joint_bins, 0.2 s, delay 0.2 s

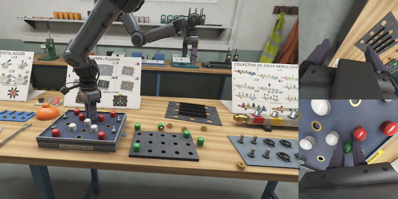R joints -22 66 -102 113 45 -40 39, -140 -315 56, 0 0 -100, -42 91 0, 24. L joints 24 -11 -39 89 16 -115 25, 460 -50 271, 0 0 -100, 0 -100 0, 94. Torso joints 689. Base. Camera -104 -979 399, 30 88 -38, 95 -30 4

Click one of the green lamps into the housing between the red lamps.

128 128 128 128 128 128 128 107 128 128 128 128 128 128 128 255 128 128 128 128
